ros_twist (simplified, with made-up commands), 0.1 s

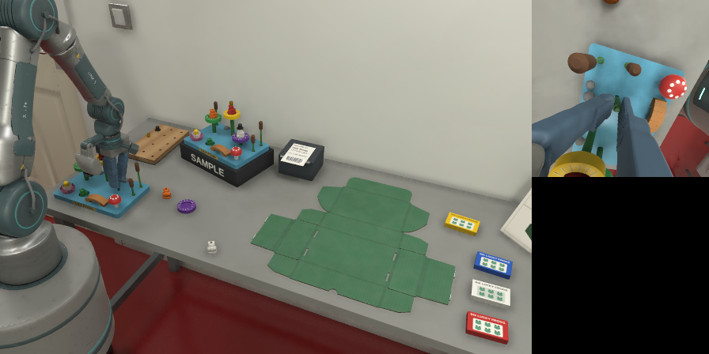R 413 83 46, -7 5 -100, -100 -3 7, 11. Base. Camera -438 -874 901, 73 37 -57, 45 -89 -1

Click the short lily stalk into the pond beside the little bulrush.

twist: {linear: {x: -0.001, y: -0.008, z: -0.022}, angular: {x: 0.00, y: 0.00, z: 0.00}}
gripper: {position: 0.000}
cmd_vel: {linear: {x: 0.000, y: 0.000}, angular: {z: 0.00}}
